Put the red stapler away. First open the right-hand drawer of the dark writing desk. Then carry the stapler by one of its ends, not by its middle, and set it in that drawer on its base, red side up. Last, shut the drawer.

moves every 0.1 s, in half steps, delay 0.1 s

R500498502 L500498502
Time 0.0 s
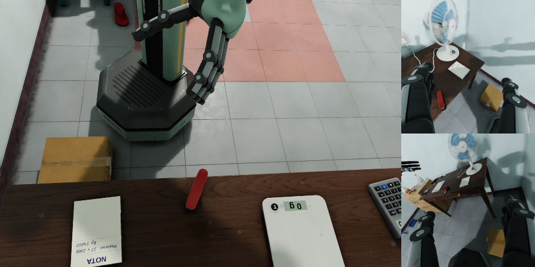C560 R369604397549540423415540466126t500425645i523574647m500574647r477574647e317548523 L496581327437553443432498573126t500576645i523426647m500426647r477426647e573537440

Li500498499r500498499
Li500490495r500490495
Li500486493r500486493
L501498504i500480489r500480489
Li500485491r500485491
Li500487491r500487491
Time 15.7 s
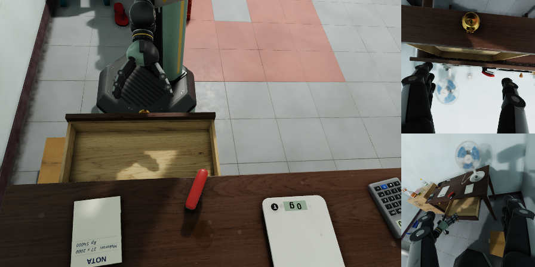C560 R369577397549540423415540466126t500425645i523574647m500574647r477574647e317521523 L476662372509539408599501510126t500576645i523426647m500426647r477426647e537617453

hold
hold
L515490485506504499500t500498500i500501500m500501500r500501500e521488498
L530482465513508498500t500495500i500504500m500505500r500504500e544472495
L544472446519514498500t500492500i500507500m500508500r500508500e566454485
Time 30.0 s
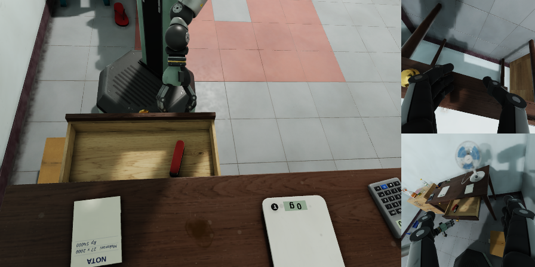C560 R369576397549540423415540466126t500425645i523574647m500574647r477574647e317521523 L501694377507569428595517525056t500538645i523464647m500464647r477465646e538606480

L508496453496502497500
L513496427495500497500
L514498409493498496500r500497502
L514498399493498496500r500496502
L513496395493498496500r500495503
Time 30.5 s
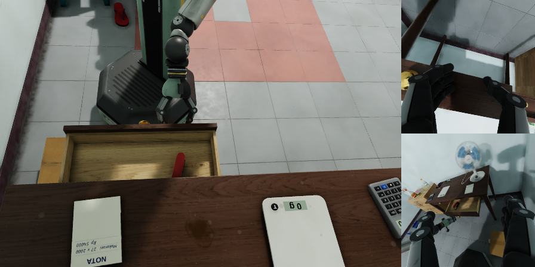C560 R369576398549540423415540466126t500425645i523574647m500574647r477574647e317521523 L502694362507566425597514521056t500538645i523464647m500464647r477467645e538612470

L514496393493498496500
L514496393493498494500r500494503
L514496393493498494500r500493503
L514496393493500496500r500492503
L514496393493500496500r500491503
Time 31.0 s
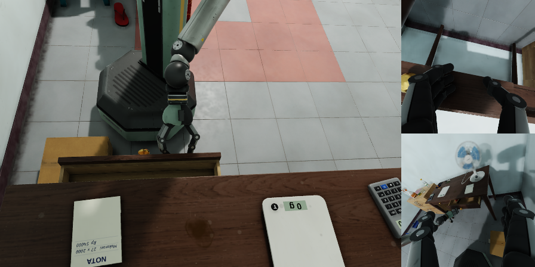C560 R369576398549540423415540466126t500425645i523574647m500574647r477574647e317521523 L505694337509560421598510519056t500538645i523464647m500464647r477468646e536618452

L511496396493498494500
L510496402493498494500r500490502
L509496414495500497500r500489502
L508496432496500499500r500488502
L504494448496498499500r500487502
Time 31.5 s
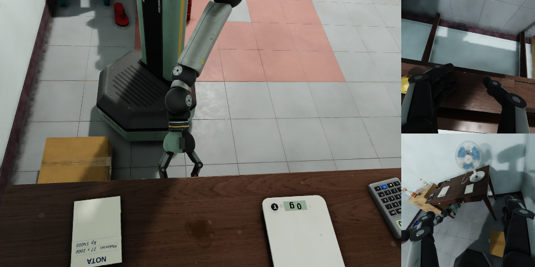C560 R369576397549540423415540466126t500425645i523574647m500574647r477574647e317521523 L508694316510555417598507517056t500538645i523464647m500464647r477467647e531621437

L502494460r500487501
L503494466r500487501
L502494470r500486501
L500494471
Lr500485502
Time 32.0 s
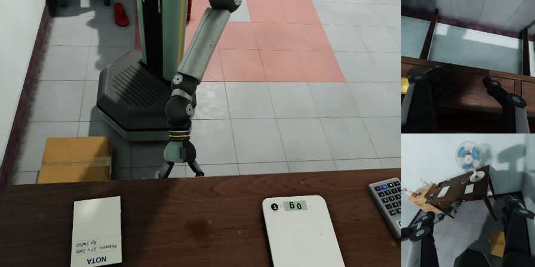C560 R369576398549540423415540466126t500425645i523574647m500574647r477574647e317521523 L508695311510555417598507516056t500538645i523464647m500464647r477467645e530621433

hold
Lr500484503
Lr500483503
L502492482t500501500i500498500m500498500r500481503
L500488498502498500500t500505500i500495500m500495500r500476502
L496484522506498501500t500508500i500492500m500492500r500470500
L491480555512496500500t500511500i500489500m500490500r500470497
